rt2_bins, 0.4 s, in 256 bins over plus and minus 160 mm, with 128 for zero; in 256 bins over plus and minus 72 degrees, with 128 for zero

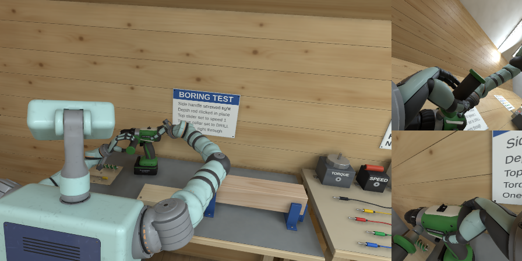R 694 8 218, -14 84 -53, 99 16 0, 53, tips 13 9 105, 18 74 105, 3 74 105. L 576 68 221, 20 -98 -8, -1 8 -100, 40, tips 12 -13 105, 18 -66 105, 3 -66 105. Base. Camera -345 -344 776, 89 12 -43, 16 -99 5

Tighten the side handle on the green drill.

0 128 128 127 126 128 128 136 127 121 134 128 134 131 128 131 129 128 128 128 131 129 128 212 128 123 128 128 134 128 128 133 128 128 128 128
